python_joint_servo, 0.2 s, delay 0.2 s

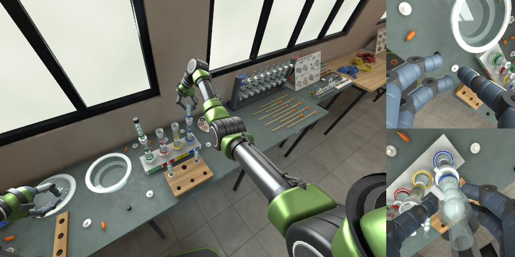R joints -5 62 45 32 -93 116, 780 -112 1123, -2 -10 -99, -26 -96 10, 21, tips 0 -19 144, 12 19 146, -12 19 146. L joints 59 4 135 67 -105 137, 387 430 1112, 37 -16 -91, 83 -38 41, 9, tips 0 16 145, 12 -17 147, -12 -2 144. Torso joints 687. Base. Camera 109 -13 1692, 66 -12 -74, -18 -98 0
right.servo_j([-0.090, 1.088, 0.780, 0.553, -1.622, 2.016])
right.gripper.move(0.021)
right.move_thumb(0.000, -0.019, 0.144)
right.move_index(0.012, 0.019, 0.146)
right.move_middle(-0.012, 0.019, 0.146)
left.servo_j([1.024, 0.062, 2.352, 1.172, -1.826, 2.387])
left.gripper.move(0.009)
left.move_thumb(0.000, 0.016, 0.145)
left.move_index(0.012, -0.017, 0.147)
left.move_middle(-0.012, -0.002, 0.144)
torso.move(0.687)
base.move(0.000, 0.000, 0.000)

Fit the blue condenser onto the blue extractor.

right.servo_j([-0.089, 1.093, 0.733, 0.553, -1.591, 1.995])
right.gripper.move(0.006)
right.move_thumb(0.000, 0.012, 0.127)
right.move_index(0.012, -0.010, 0.133)
right.move_middle(-0.012, -0.009, 0.133)
left.servo_j([1.014, 0.068, 2.348, 1.164, -1.822, 2.391])
left.move_thumb(0.000, 0.016, 0.144)
left.move_index(0.012, -0.018, 0.147)
left.move_middle(-0.012, -0.003, 0.144)
torso.move(0.686)
